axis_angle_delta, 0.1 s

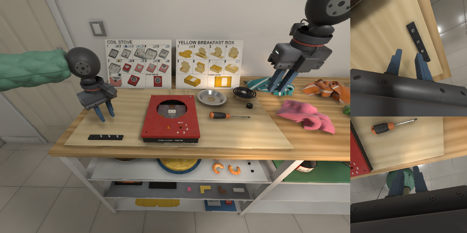R 528 -302 264, 14 0 -99, 0 -100 0, 21. L 557 278 115, 0 -1 -100, -76 65 -1, 30. Base. Camera 144 1 477, 75 1 -66, 2 -100 0

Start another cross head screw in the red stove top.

right position: 0.0 0.1 0.0; rotation: -0.98 0.14 -0.15 0.1
left position: -2.3 4.0 -0.6; rotation: 0.05 0.00 1.00 10.0
base: 0.0 0.0 0.0
